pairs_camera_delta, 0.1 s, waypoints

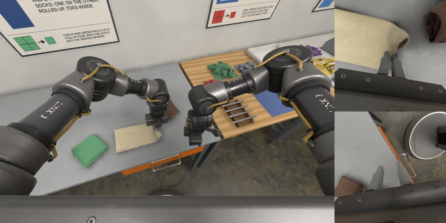R 116 137 679, 0 54 84, -3 84 -54, 32. L -64 93 790, -10 60 79, 96 -15 24, 8. Base. Head 0 54. Camera 1558, 0 -58 -81

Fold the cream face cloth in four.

R: position x=+0 y=+0 z=+0 rotation rx=+0.4 ry=+0.1 rz=-0.1 | L: position x=-19 y=-12 z=-27 rotation rx=+1.0 ry=+3.7 rz=-2.5 grip=-3 | base forward=+0 left=+0 turn_left=+0.0 | head pan=+0.8 tilt=-0.7
